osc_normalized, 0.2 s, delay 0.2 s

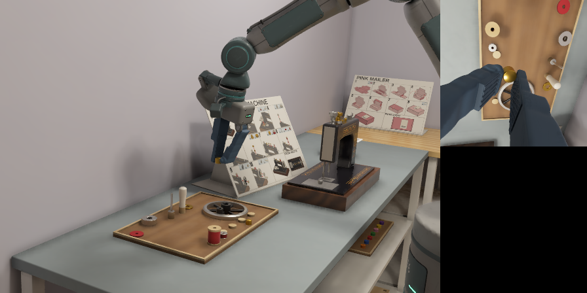R 626 -68 205, 14 -9 -99, 81 -56 17, 15. Base. Camera 498 1157 521, 10 -97 -23, -99 -11 5

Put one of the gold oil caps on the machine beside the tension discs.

[-0.183, -0.270, 0.119, 0.005, 0.000, -0.124, 0.72, 0.000, 0.000, 0.000]
